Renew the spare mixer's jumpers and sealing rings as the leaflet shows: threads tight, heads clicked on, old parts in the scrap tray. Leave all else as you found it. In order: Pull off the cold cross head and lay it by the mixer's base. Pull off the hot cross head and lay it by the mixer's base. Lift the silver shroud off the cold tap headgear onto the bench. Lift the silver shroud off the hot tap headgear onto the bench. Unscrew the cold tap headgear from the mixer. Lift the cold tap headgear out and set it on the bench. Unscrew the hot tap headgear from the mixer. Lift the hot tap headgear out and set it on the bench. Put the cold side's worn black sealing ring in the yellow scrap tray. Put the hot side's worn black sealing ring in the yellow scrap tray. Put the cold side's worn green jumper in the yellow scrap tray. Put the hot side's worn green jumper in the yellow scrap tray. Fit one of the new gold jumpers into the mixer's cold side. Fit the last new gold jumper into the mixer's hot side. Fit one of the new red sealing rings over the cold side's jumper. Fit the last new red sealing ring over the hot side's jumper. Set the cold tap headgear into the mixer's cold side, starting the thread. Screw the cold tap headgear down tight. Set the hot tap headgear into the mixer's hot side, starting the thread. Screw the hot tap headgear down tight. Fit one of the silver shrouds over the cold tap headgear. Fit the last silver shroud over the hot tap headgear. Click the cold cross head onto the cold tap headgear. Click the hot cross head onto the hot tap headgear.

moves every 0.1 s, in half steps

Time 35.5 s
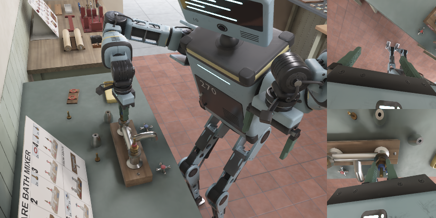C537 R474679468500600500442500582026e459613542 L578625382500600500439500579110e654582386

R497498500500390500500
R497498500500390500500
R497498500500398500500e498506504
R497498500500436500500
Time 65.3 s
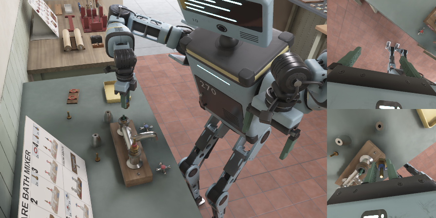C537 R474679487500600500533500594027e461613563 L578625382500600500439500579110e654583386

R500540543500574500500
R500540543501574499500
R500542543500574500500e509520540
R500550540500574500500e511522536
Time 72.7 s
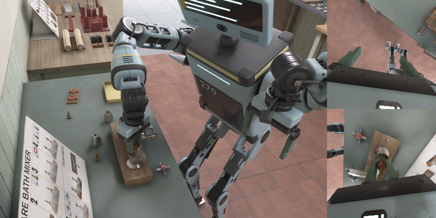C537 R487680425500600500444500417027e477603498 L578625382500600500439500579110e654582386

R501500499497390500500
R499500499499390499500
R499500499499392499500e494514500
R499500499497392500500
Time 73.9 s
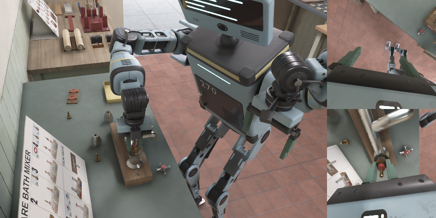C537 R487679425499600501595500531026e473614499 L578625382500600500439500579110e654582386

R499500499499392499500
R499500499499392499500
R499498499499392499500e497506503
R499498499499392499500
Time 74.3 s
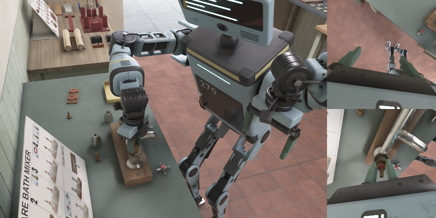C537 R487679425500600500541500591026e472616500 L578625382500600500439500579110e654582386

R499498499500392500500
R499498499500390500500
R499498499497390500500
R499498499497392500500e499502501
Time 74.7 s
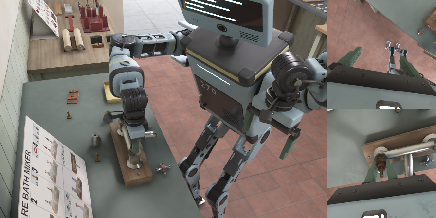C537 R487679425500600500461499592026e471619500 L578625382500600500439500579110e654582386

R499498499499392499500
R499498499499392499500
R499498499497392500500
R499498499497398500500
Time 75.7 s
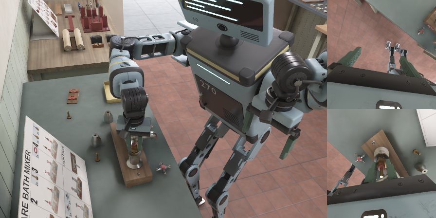C537 R488679425500600500400500506026e471621500 L578625382500600500439500579110e654582386

hold
hold
R500500500500500500515
hold
hold
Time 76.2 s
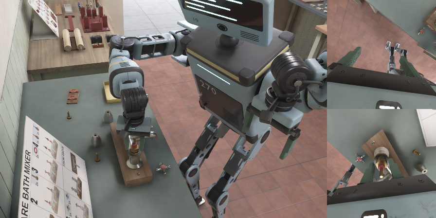C537 R487679425500600500400500506041e471621500 L578625382500600500439500579110e654582386

hold
R500500500500518500500
R500500500500558500500
R497500500500590500500
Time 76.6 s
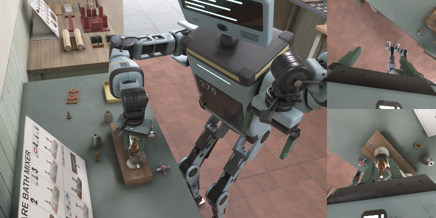C537 R487679425500600500406500534041e471621500 L578625382500600500439500579110e654582386

R499500501500602500500
R500498500500604500500
R501500499500602500500
R501500499500604500500e503488497
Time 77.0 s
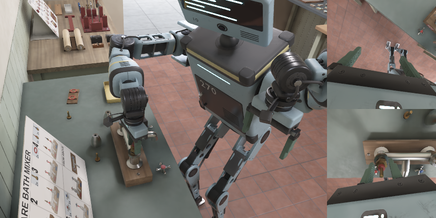C537 R487679425500600500458500591041e471620500 L578625382500600500439500579110e654582386

R500500500500604500500
R499500501500602500500
R500500500501604499500
R500500500500604500500
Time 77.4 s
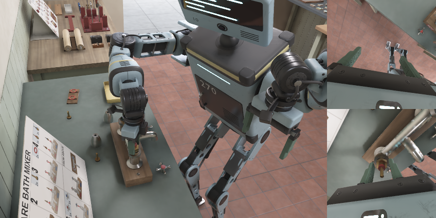C537 R487679425500600500535500594041e471618500 L578625382500600500439500579110e654582386

R500500500500604500500
R500500500500602500500e503484500
R500500500500604500500
R500500500500604500500
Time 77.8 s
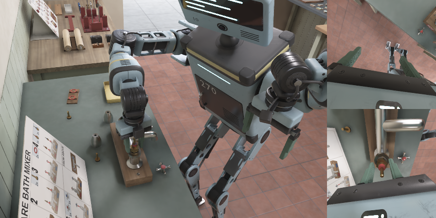C537 R487679425500600500591500541041e472615500 L578625382500600500439500579110e654582386

R500500500501604499500
R500500500501604499500
R500500500500604500500
R500500500501602501500
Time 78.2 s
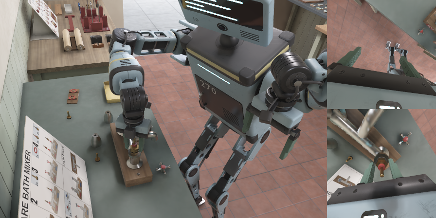C537 R487679425500600500593500464041e472614500 L578625382500600500439500579110e654582386

R500500500501602501500e507480496
R501500499500604500500
R501500499500604500500
R501500501501604499500
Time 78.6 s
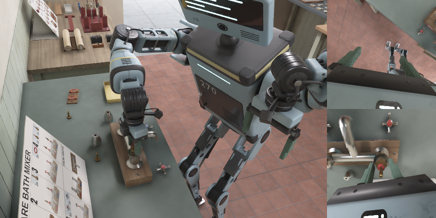C537 R487679424500600500540500409041e473610499 L578625382500600500439500579110e654582386

R500500500501604499500
R500500500500604500500
R500500500501604501500
R501500501500590500500
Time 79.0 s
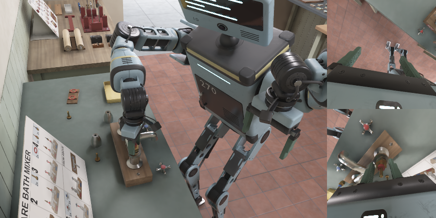C537 R487679425500600500464500407041e475608499 L578625382500600500439500579110e654582386

R500500500500562500500
R499500501500534500500
hold
hold
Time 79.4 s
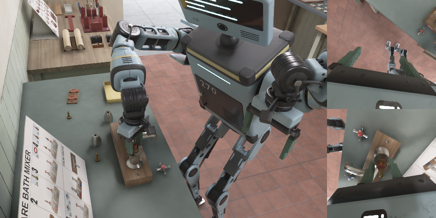C537 R487679425500600500444500417041e475606499 L578625382500600500439500579110e654582386

R500498500501500499460
hold
hold
hold
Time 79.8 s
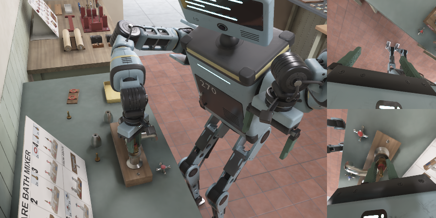C537 R487679425500600500444500417027e475606499 L578625382500600500439500579110e654582386

R500502500500496500500
R500502500499462501500
R500502500499422501500e497506500
R500500500499400501500
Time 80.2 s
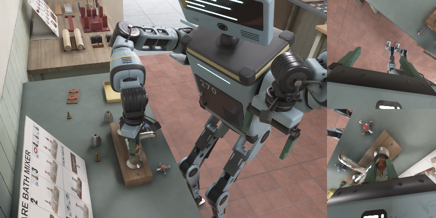C537 R487679425500600500480500402027e475607499 L578625382500600500439500579110e654582386

R500500500499394499500
R500500500499394499500
R500500500497394500500
R500500500497394500500
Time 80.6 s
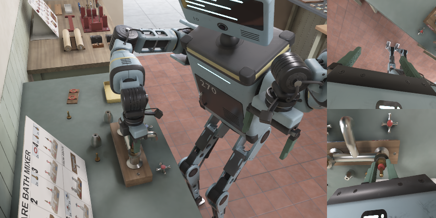C537 R487679425500600500558500418027e473611499 L578625382500600500439500579110e654581386

R500500500499394499500
R500500500499396499500e497508500
R500500500499396499500
R500500500499394499500
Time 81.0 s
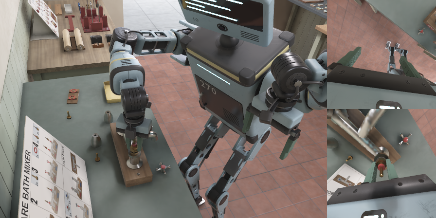C537 R487679425500600501599500485027e473613499 L578625382500600500439500579110e654582386

R500500500499394499500
R500500500499394499500
R500500500499394499500
R500500500499394499500e499506499
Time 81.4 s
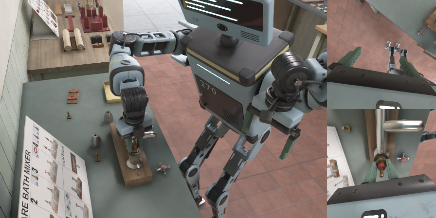C537 R487679425500600500580500561027e472616500 L578625382500600500439500579110e654582386

R499500501500394500500
R499500501500394500500
R499500501500396500500
R497500500500394500500
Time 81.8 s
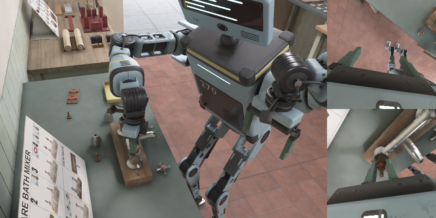C537 R488679425500600500512500599027e471618500 L578625382500600500439500579110e654582386

R499500499499394499500
R499500499499394499500
R497500500499394501500e499500501
R497500500497394500500
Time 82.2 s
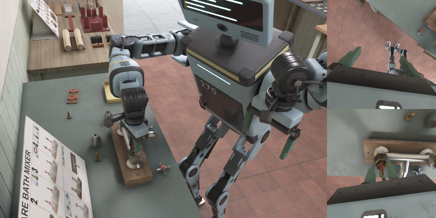C537 R488679425500600500436500577027e471620500 L578625382500600500439500579110e654582386

R497500500497394500500
R499500499499394499500
R499500499500398500500
R499500499500432500500
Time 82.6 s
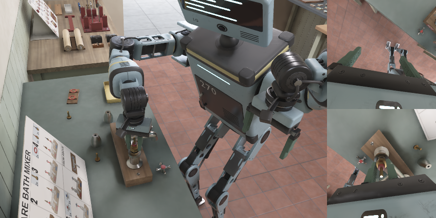C537 R488679425500600501401500512027e471622500 L578625382500600500439500579110e654582386

R499500499499474499500
hold
hold
R499500499500500500513
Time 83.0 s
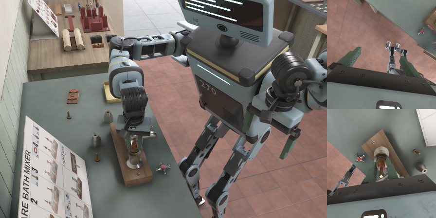C537 R488679425500600500400500506027e471622500 L578625382500600500439500579110e654582386

hold
R500500500
hold
R500500500500516500500
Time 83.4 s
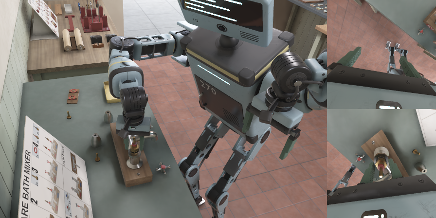C537 R487679425500600500400500508040e471622500 L578625382500600500439500579110e654582386

R500500500500558500500e501488501
R500500500500590500500
R500500500500602500500
R500502500500604500500
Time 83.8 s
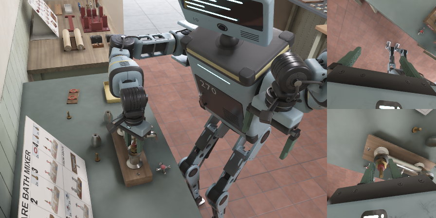C537 R487679425500600500426500568040e471620500 L578625382500600500439500579110e654582386

R500500500500604500500
R501500501500604500500
R501500501501604499500
R500500500501602499500
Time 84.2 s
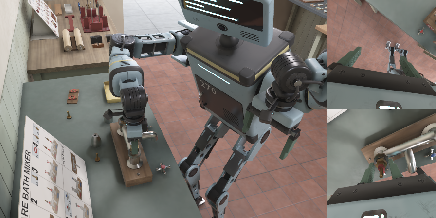C537 R487679425500600500497500600040e471619500 L578625382500600500439500579110e654582386

R500500500500602500500e503486497
R500500500500604500500
R500498500500604500500
R500500500501602499500
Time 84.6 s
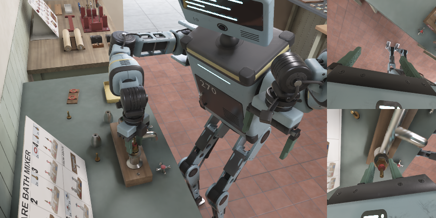C537 R487679425500600500568500573040e471617500 L578625382500600500439500579110e654582386

R500500500501604499500
R500500500501604501500
R500500500501604501500
R501500499500602500500e504482499
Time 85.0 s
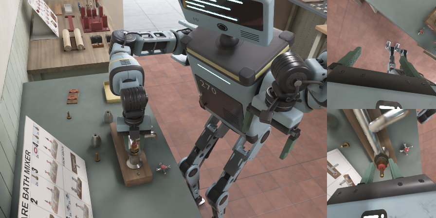C537 R487679425500600500600500503040e472615500 L578625382500600500439500579110e654582386

R500500500500604500500
R500500500500604500500
R500500500500604500500
R500500500501604499500
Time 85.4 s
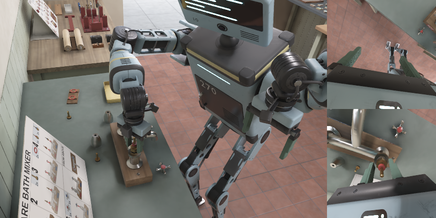C537 R487679425500600500572500431040e473612500 L578625382500600500439500579110e654582386

R501500499501604499500
R500500500501602501500
R500500500501604501500
R500500500500604500500e506480498
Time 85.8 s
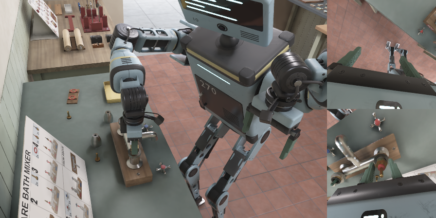C537 R487679425500600500501500400040e474610499 L578625382500600500439500579110e654582386

R500500500500602500500
R500500500501592499500
R501502501501562499500
R500498500500532500500
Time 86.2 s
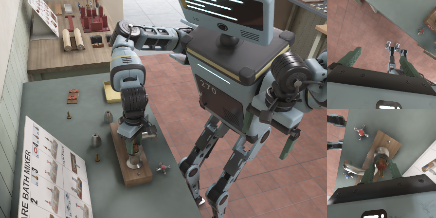C537 R487679425500600500447500415040e475606499 L578625382500600500439500579110e654582386

R500498500500512500500
R500500500
hold
R500500500500498500460
hold
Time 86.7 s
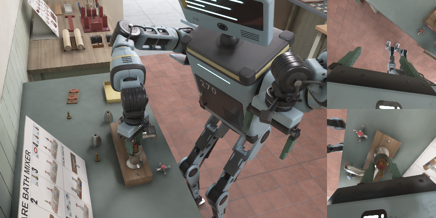C537 R487679425500600500445500417036e475606499 L578625382500600500439500579110e654582386

R500500500500500500500
hold
R500500500500484500500
R500500500500442500500
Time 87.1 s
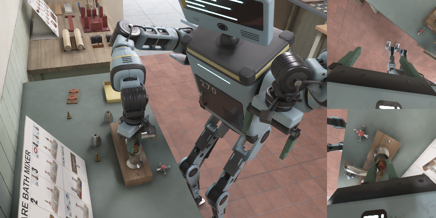C537 R487679425500600500449500414027e475606499 L578625382500600500439500579110e654582386

R500500500500408500500
R500500500500396500500
R500500500497396500500
R500500500497394500500e494508505
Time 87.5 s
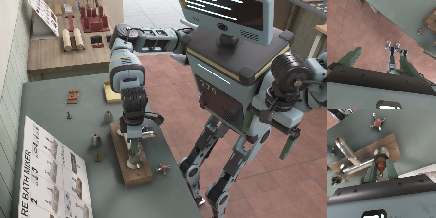C537 R487679425500600500520500402027e473610499 L578625382500600500439500579110e654582386

R500500500500394500500
R500500500500394500500
R500500500497394500500
R500500500499396499500
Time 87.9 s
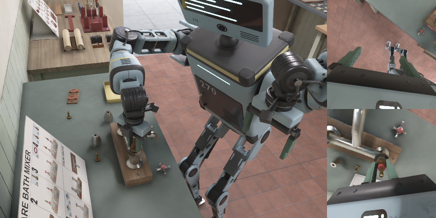C537 R487679425500600500585500447027e473613499 L578625382500600500439500579110e654582386

R500500500499394499500
R500500500499394499500e497508503
R500500500499394499500
R500500500499394499500
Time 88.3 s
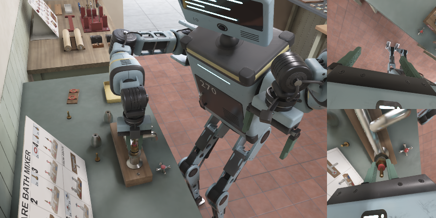C537 R487679425500600501597500525027e472615499 L578625382500600500439500579110e654582386

R500500500499396499500
R500500500499394499500
R500500500499394499500
R500500500500394500500e499506501
